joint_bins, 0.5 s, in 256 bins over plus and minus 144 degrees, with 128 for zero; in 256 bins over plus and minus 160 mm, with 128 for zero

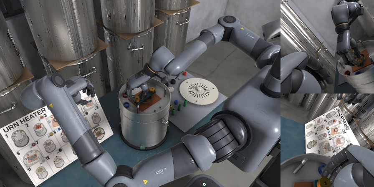R joints 90 36 -81 113 65 -55 50, 481 158 264, -1 -1 -100, 58 81 -1, 17, tips 15 29 123, 25 64 124, 6 61 123, -13 42 57. L joints 26 63 17 92 115 -99 -47, 523 365 373, 10 -33 -94, -26 90 -34, 20, tips 17 -29 123, 25 -65 125, 6 -65 124, -14 -66 121. Torso joints 620. Base. Camera -51 624 991, 52 -48 -70, -67 -74 0

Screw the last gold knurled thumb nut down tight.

132 114 128 121 125 94 180 5 128 128 128 128 128 128 128 128 128 128 128 128 128 128 128 128 128 128 128 53 128 128 128 128 128 128 128 128 128 128 128 128 128 128 128 128
